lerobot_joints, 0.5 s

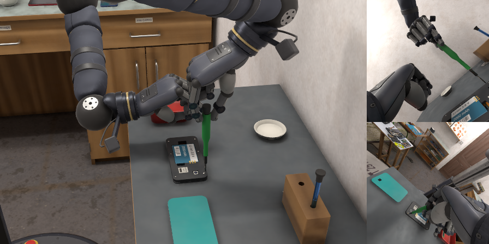R joints 74 15 -102 56 105 -103 -158, 501 -144 1022, -5 5 -100, -95 -32 3, 2, tips 16 37 124, 15 62 125, 7 45 63, -10 43 56, -22 42 51. L joints 21 -2 -84 60 -76 -89 106, 490 -36 961, 83 26 -49, -51 2 -86, 0, tips 21 -44 81, 17 -48 124, 6 -44 74, -10 -40 66, -23 -38 60. Torso joints 920. Base. Camera 509 -868 1489, -6 83 -56, 100 7 -1
{"right_j1.pos": 74.4, "right_j2.pos": 14.6, "right_j3.pos": -102.1, "right_j4.pos": 55.6, "right_j5.pos": 104.6, "right_j6.pos": -102.7, "right_j7.pos": -157.8, "right_grip.pos": 2, "right_thumb_x.pos": 15.5, "right_thumb_y.pos": 36.8, "right_thumb_z.pos": 124.2, "right_index_x.pos": 15.3, "right_index_y.pos": 62.5, "right_index_z.pos": 125.1, "right_middle_x.pos": 6.7, "right_middle_y.pos": 44.7, "right_middle_z.pos": 63.1, "right_ring_x.pos": -9.8, "right_ring_y.pos": 43.1, "right_ring_z.pos": 56.1, "right_little_x.pos": -21.8, "right_little_y.pos": 41.5, "right_little_z.pos": 50.9, "left_j1.pos": 20.6, "left_j2.pos": -2.0, "left_j3.pos": -83.9, "left_j4.pos": 59.9, "left_j5.pos": -76.1, "left_j6.pos": -88.6, "left_j7.pos": 106.0, "left_grip.pos": 0, "left_thumb_x.pos": 21.1, "left_thumb_y.pos": -44.0, "left_thumb_z.pos": 80.6, "left_index_x.pos": 17.2, "left_index_y.pos": -47.9, "left_index_z.pos": 124.4, "left_middle_x.pos": 6.1, "left_middle_y.pos": -43.7, "left_middle_z.pos": 74.1, "left_ring_x.pos": -10.2, "left_ring_y.pos": -40.4, "left_ring_z.pos": 66.4, "left_little_x.pos": -22.6, "left_little_y.pos": -38.3, "left_little_z.pos": 60.1, "t1.pos": 920.4, "forward.pos": 0.0, "left.pos": 0.0, "turn_left.pos": 0.0}

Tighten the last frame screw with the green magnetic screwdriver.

{"right_j1.pos": 74.2, "right_j2.pos": 14.7, "right_j3.pos": -102.1, "right_j4.pos": 55.9, "right_j5.pos": 104.5, "right_j6.pos": -102.5, "right_j7.pos": -157.6, "right_grip.pos": 0, "right_thumb_x.pos": 16.1, "right_thumb_y.pos": 46.4, "right_thumb_z.pos": 121.4, "right_index_x.pos": 16.2, "right_index_y.pos": 52.7, "right_index_z.pos": 122.2, "right_middle_x.pos": 6.7, "right_middle_y.pos": 44.8, "right_middle_z.pos": 63.1, "right_ring_x.pos": -10.0, "right_ring_y.pos": 42.4, "right_ring_z.pos": 55.7, "right_little_x.pos": -21.2, "right_little_y.pos": 40.8, "right_little_z.pos": 51.5, "left_j1.pos": 20.6, "left_j2.pos": -2.0, "left_j3.pos": -83.9, "left_j4.pos": 59.9, "left_j5.pos": -76.1, "left_j6.pos": -88.6, "left_j7.pos": 106.0, "left_grip.pos": 0, "left_thumb_x.pos": 21.1, "left_thumb_y.pos": -43.9, "left_thumb_z.pos": 80.6, "left_index_x.pos": 16.8, "left_index_y.pos": -47.8, "left_index_z.pos": 125.0, "left_middle_x.pos": 5.9, "left_middle_y.pos": -43.9, "left_middle_z.pos": 74.8, "left_ring_x.pos": -9.9, "left_ring_y.pos": -40.3, "left_ring_z.pos": 66.1, "left_little_x.pos": -22.6, "left_little_y.pos": -38.4, "left_little_z.pos": 60.0, "t1.pos": 920.4, "forward.pos": 0.2, "left.pos": -0.1, "turn_left.pos": 0.0}
